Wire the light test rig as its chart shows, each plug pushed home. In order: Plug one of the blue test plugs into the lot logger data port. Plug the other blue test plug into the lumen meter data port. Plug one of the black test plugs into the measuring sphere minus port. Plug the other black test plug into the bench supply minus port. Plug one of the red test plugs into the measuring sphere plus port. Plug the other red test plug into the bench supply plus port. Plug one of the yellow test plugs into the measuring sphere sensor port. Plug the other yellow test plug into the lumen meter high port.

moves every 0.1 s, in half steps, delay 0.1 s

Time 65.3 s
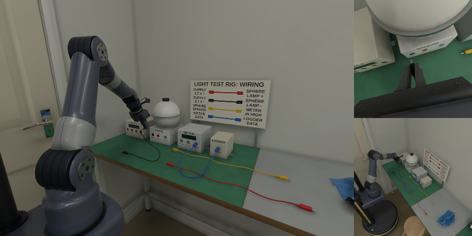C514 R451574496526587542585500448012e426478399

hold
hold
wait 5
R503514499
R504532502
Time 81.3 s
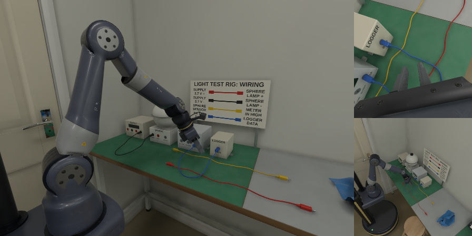C514 R525581425549587507513500401025e447474380

R574500436498520499500
R574500436500520500500
R575500434500520500500
R575500434501518498500
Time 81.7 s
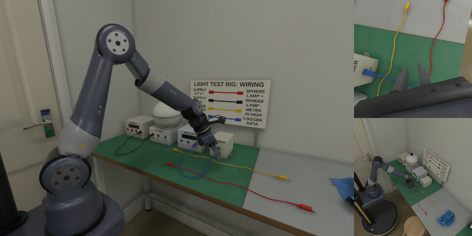C514 R544581409549587498496500400025e455477378

R573500435499518497500
R573500435498520499500
R574500436500520500500
R574500436500520500500
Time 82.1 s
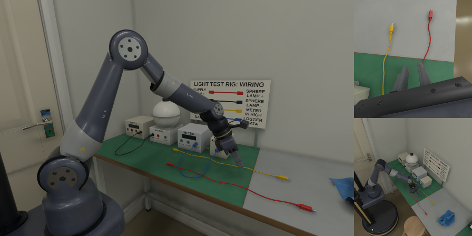C514 R558582396549587492483500401025e465481375

R574500436498520499500
R574502436499518497500
R573502435501518498500
R573500435500520500500
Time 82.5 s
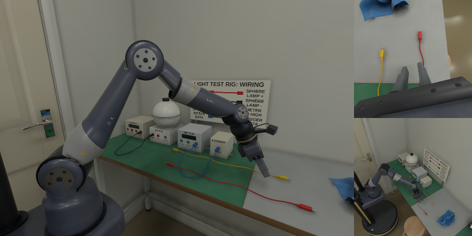C514 R577583380547587484467500406025e476488372

R573500435500520500500
R571504438499518497500
R569512437499518497500
R554526450500516500500
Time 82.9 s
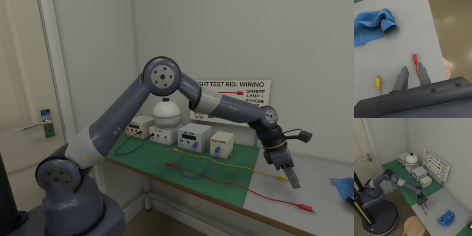C514 R593584366544587477454500411025e488498368

R531538472500512500500
R511532490
R502512496499502497500
R498500499
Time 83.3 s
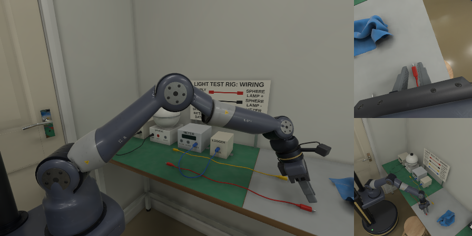C514 R599591360542587474447500415025e496508366

hold
hold
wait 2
R496498503
hold
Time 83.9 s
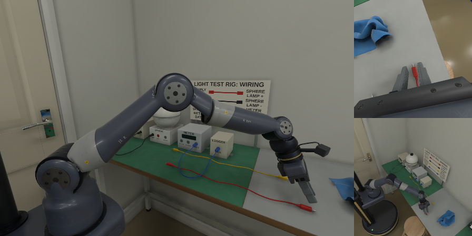C514 R599590360542587473447500415025e496508367

hold
hold
R494514504
R489530508500502500500
R491536509
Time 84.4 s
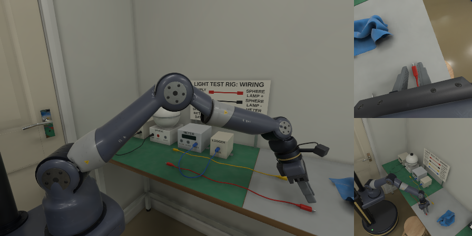C514 R599592361542587473447500415025e496508367

R496536505
R497528501
R497518501
R497508501
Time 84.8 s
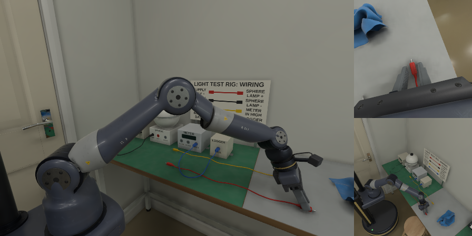C514 R598599362542587473446500416025e498511368

hold
hold
R500498500500500500475
hold
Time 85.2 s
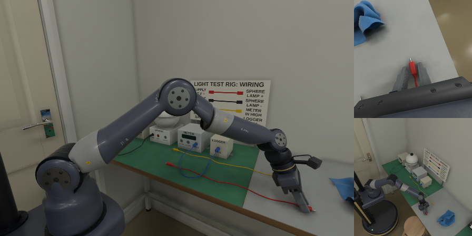C514 R598601362542587473446500416024e498511368

hold
hold
R498494499
R498472499500498500500
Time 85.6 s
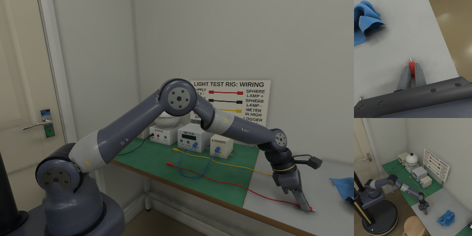C514 R598601362542587473446500416012e498511368

R497446501500494500500
R492422503500488500500
R485410508500482500500
R468414525502480501500
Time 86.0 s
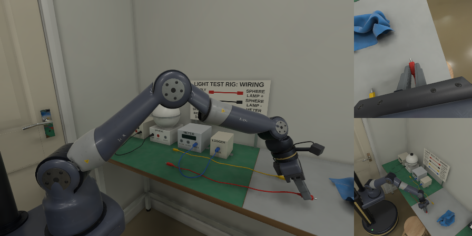C514 R597588363544587476452500412012e495506367

R450428541500478500500
R440440552500478500500
R436444556500480500500
R436448556500480500500
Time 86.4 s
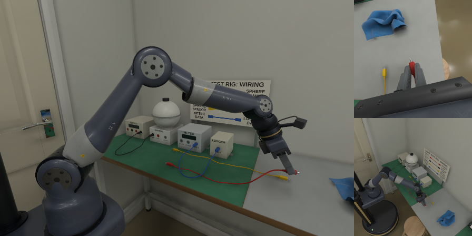C514 R586573372547586484467500406012e482492368

R433450557500478500500
R433452559501478503500
R433456559501480503500
R433460559500480500500
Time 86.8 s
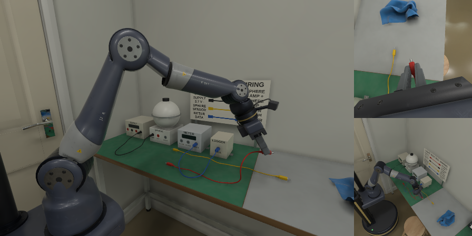C514 R572562385549587491483500401012e468482370

R433460559500480500500
R432464561502478501500
R430468560502478501500
R427470561500480500500
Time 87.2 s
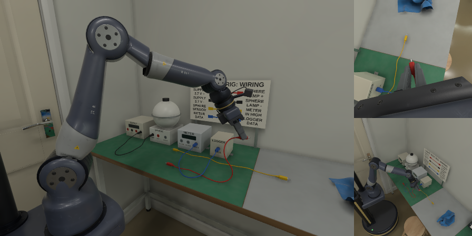C514 R559555397550586499497500400012e455475370

R426474563499480502500
R428478563499478502500
R428482563500478500500
R426486564502478501500
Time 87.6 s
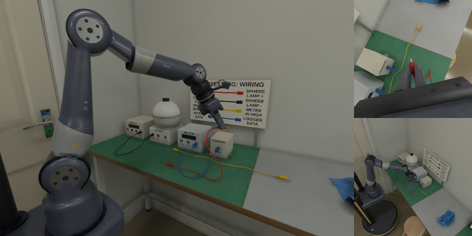C514 R541549413550587507515499401012e443471370

R427490565502480501500
R427492565502480501500
R426496564499478502500
R426502564499478502500
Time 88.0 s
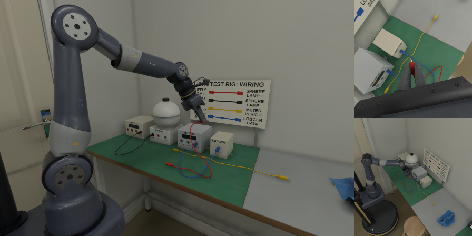C514 R525547427548586515530500405012e434469368

R428506563502478501500
R428510563502478501500
R428514563500478500500
R428518563500480500500
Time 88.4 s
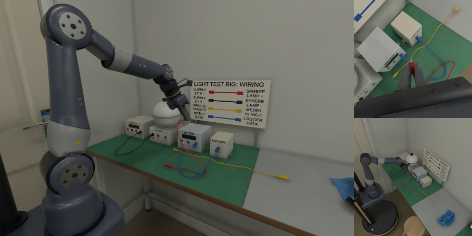C514 R509548442545587523546500411012e430469368

R428520563501480503500
R429526562501478503500
R429530562502478501500
R431532563500478500500
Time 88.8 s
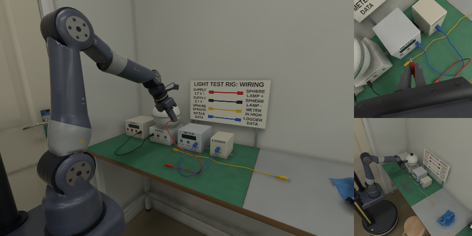C514 R495553454541587528558500418012e429469371

R432534561500478500500
R432536561502478501500
R433540559502478501500
R435544558500478500500
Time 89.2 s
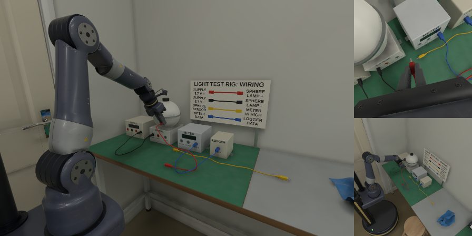C514 R478561469535587536572500430012e429470378

R435546558499478502500
R440542558501480503500
R449538558502482501500
R472530551502486501500
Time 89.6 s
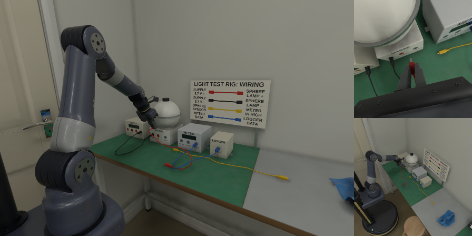C514 R465570481529587540581500441012e429473388

R495518539502490501500
R503508521500494500500
hold
R501498498
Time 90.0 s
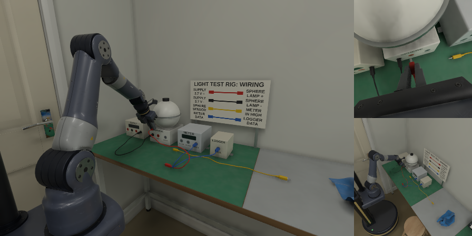C514 R462575490526587542585500448012e430477396

hold
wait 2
R502498496
hold
R502498496
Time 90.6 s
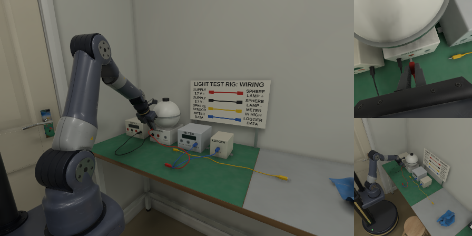C514 R462575490526587542585500448012e430477396

hold
hold
R501500498
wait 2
R500514500
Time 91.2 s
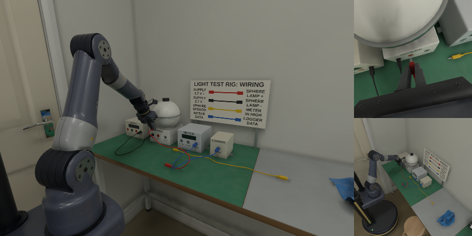C514 R462575490526587542585500448012e430477396

R499532502
R496544503
R497548501
R500544504
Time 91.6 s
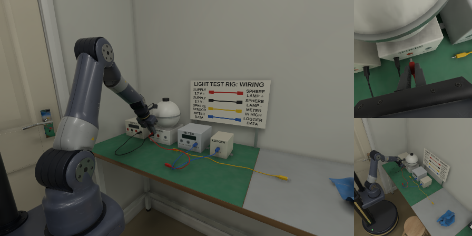C514 R462581490526587542585500448012e431479400

R503536508502500501500
R504522511
R508510511
R508502511
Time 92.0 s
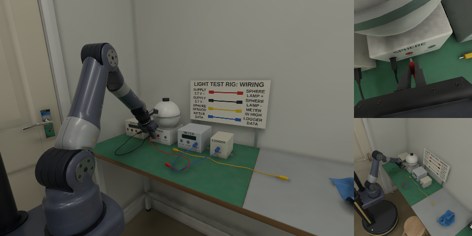C514 R462590492526587543585500448012e433482405

R508498511
R508498511
R508498511
R506498510
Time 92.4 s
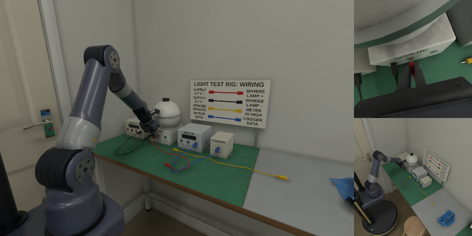C514 R464590495526587543585500448012e434483408

R508500511
R511500514
R512500517
R512500517
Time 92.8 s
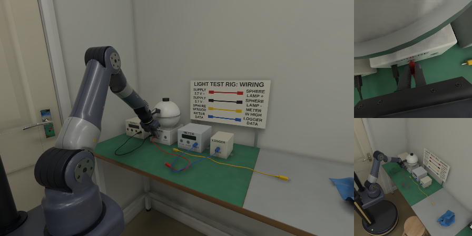C514 R465590496525587542585500448012e434484409

hold
R506500507
R504500502
R501500498
R500500496
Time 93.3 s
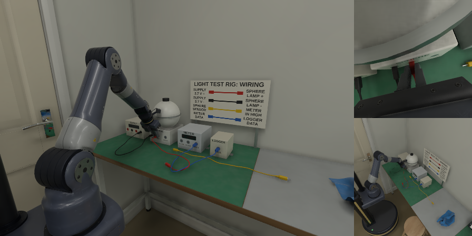C514 R465590497525587542585500448012e434484409

R498500495
hold
hold
R501498498500500500500
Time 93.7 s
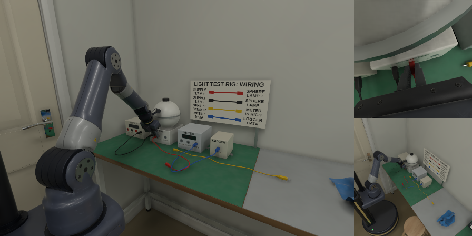C514 R465590497526586543585501448012e434484409

hold
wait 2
R499498497500500500513
hold
hold
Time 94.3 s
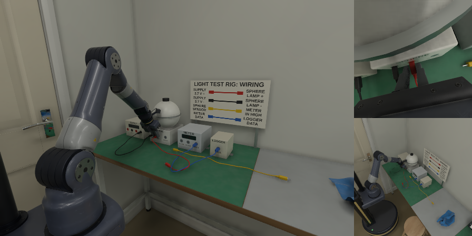C514 R465590497526586543585500448022e434484409

hold
R497492492
R489474477
R483458461500492500500
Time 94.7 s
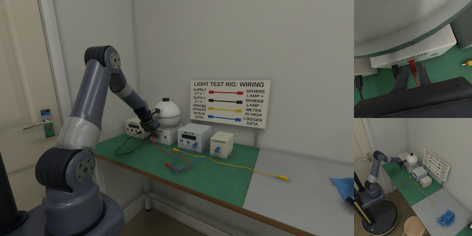C514 R464589496526587543585500448025e434484408

R485454447500478500500
R498462439500468500500
R513478431500464500500
R524492425498462499500
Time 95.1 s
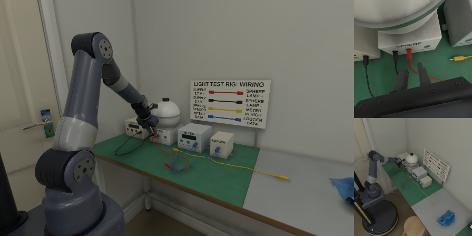C514 R462580484518586547593500464025e432476395

R531500424498462499500
R531504429500462500500
R534504428500462500500
R533506429499462497500
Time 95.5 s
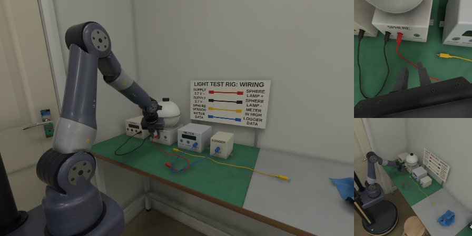C514 R469580467504587550600501492025e435473384

R531504429501462498500
R531504429500464500500
R532506427499462497500
R532506427499462497500
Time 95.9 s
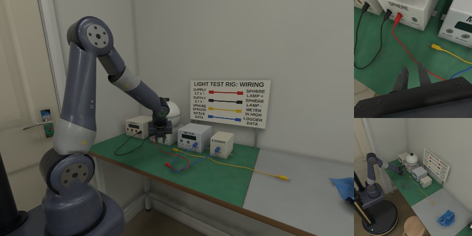C514 R476581452490586549598500520025e439472379

R532506427498462499500
R534510428498462499500
R531518433498462499500
R525528441498466499500
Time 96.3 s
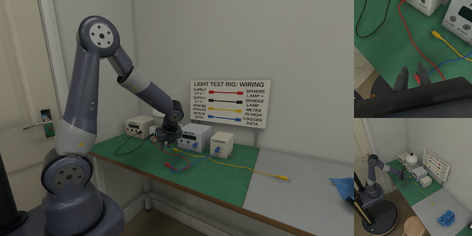C514 R483583436477586545589500546025e445473376

R519540460498472499500
R507538481500482500500
R503522493500492500500
hold
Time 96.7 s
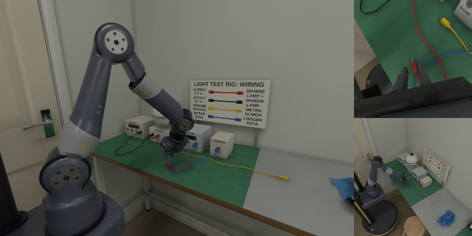C514 R486590429469586540579500562025e455477377

hold
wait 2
R497500501
hold
R499498502
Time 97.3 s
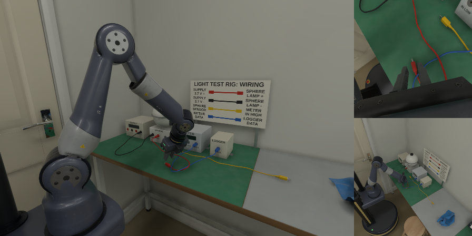C514 R486591429469587539578500562025e455477378

hold
hold
R496514500
R493528501501498498500
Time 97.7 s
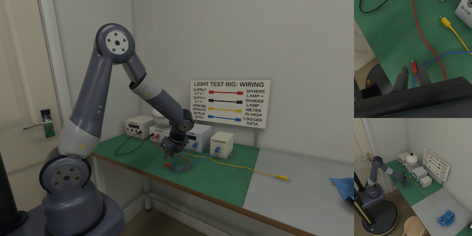C514 R486591429469587539578500562025e455477378

R496534500
R498532499
R500524500
R500516500
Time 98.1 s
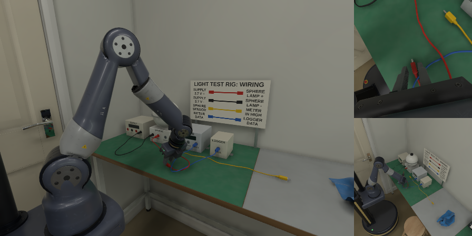C514 R485597429469587539578499563025e459479380

hold
hold
R499500497500500500475
hold
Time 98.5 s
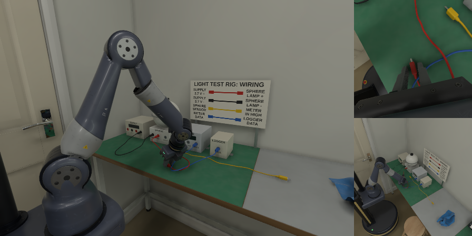C514 R485600430469587539578499563025e460480381

hold
R500498500
hold
hold
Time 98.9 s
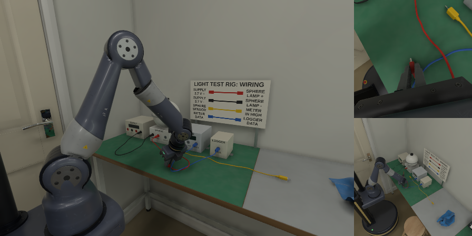C514 R485600429469587539578499563011e460480381

R500494500
R500472500500504500500
R497446501500508500500
R490424506500516500500
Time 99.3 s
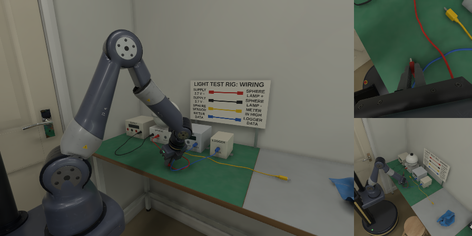C514 R485597430470587539579499562011e459479380

R483418518500526500500
R463438542499530502500
R445464565501530503500
R437482577502528501500
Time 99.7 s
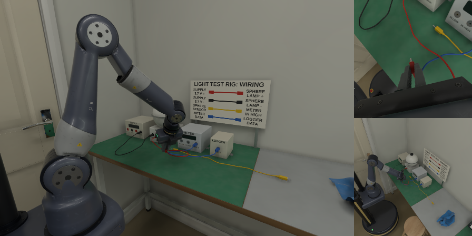C514 R481582435477587544588500547011e444472374

R434488579502530501500
R435492578502530501500
R435492578502530501500
R434492579502530501500
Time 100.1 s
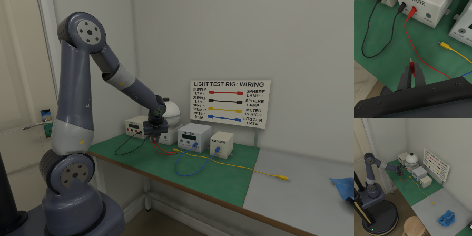C514 R467579452488587548597500526011e435471375

R435492578500530500500
R436492576499530502500
R435492578501530503500
R434492579502530501500
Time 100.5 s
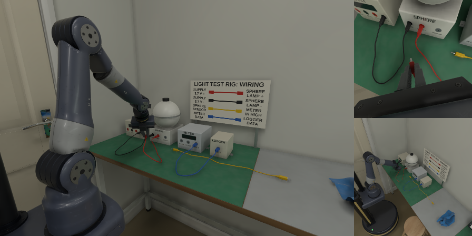C514 R453577469499587549600499503011e430471380

R437492577502530501500
R438490575502530501500
R435492578501532503500
R435492578499532502500
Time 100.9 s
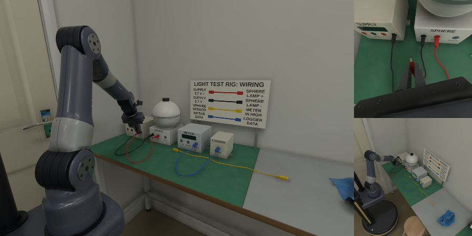C514 R439576486510587549598499481011e425474390

R438492575500530500500
R443492575502530501500
R451494572502528501500
R472498564502522501500
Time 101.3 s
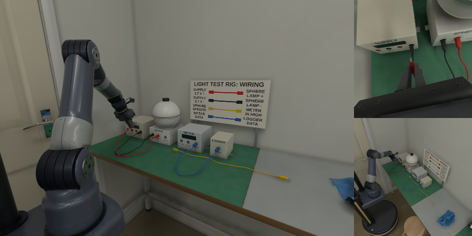C514 R426574502520587545592499461011e418480404

R496502547502514501500
R504500524
hold
hold
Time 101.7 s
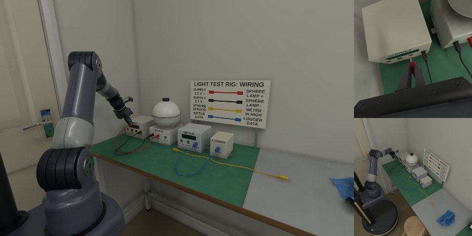C514 R421574515526587542585500448011e415487414

hold
hold
hold
R502498496
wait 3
R501514498
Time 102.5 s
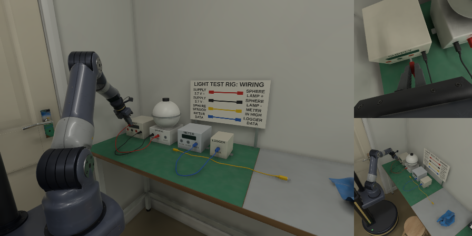C514 R421574515526587542585500448011e415487414

R500532500
R501544503
R501544503
R501542503502502501500
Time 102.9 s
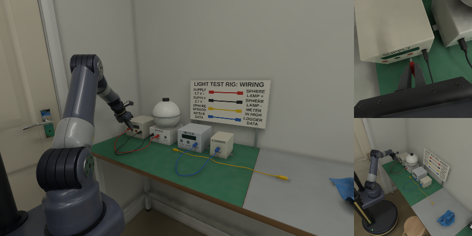C514 R421581515526587542585500448011e415489416

R502536505
R506522510
R510508511
R508502511
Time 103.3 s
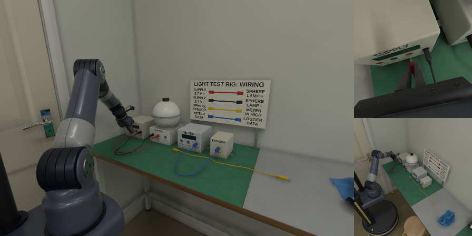C514 R422589518526587543585500447011e415493420

R508498511
R508498511
R509498509
R509498509
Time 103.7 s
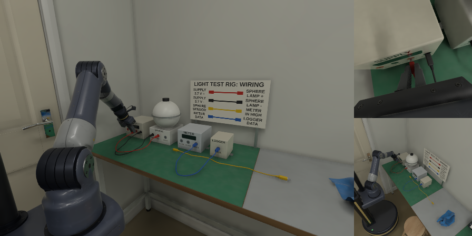C514 R424589520526587543585500447011e415494422

R510498511501500498500
R513498515
R514498518
R514498518
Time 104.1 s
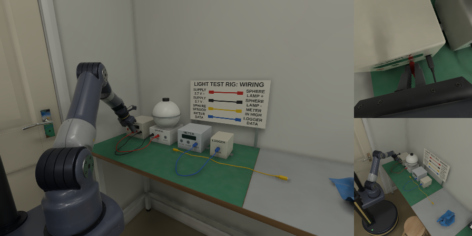C514 R424589521526587542585499447011e416496424

hold
R507498508
R505498503
R503498499
